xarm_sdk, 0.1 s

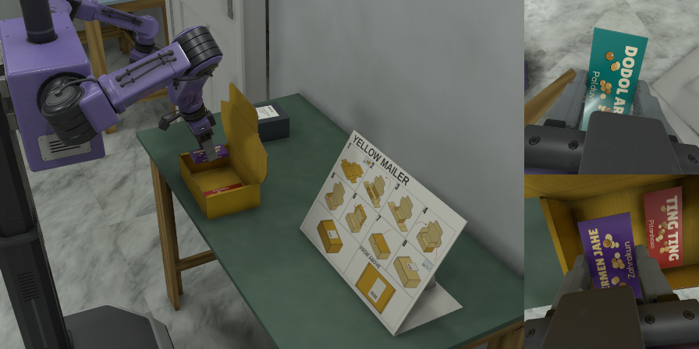R 431 48 114, 25 1 -97, 3 -100 0, 54. L 377 693 68, -17 19 -97, 75 66 0, 54. Base. Camera 4 -1478 1091, 30 77 -56, 93 -37 -1
right.set_servo_cartesian([431.0, 47.7, 114.2, -179.8, -14.6, 1.7])
right.set_gripper_position(489)
left.set_servo_cartesian([377.0, 692.7, 68.1, -180.0, -15.1, 131.6])
left.set_gripper_position(493)
base.move(0.0, 0.0, 0.0)

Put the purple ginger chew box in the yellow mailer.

right.set_servo_cartesian([444.4, 48.4, 76.5, -179.8, -14.6, 1.3])
right.set_gripper_position(472)
left.set_servo_cartesian([377.3, 692.6, 68.3, -180.0, -15.1, 131.6])
left.set_gripper_position(480)
base.move(-0.1, 0.0, 0.0)
